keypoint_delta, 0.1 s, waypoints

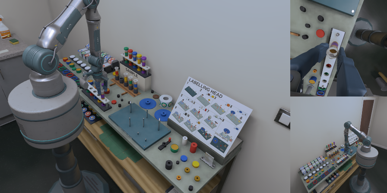R -296 906 1247, 0 100 0, -75 0 -66, 29. Base. Camera 1902, 1 60 80, 100 -2 0

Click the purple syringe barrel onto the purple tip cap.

R500514499493501493506501505 B500499500
